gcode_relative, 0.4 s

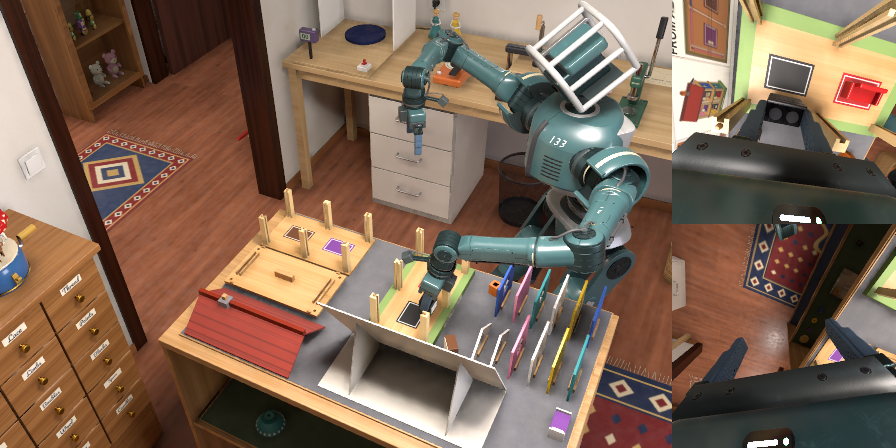R 400 -257 257, 0 0 -100, 18 98 0, 110. L 553 244 116, 14 -15 -98, -72 -69 1, 47. Base. Camera 1044 1362 1419, -17 -74 -65, -96 28 -6

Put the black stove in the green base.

T2 G91 G1 X25.0 Y-30.0 Z-25.2 A0.0 B0.0 C0.0 S41.0
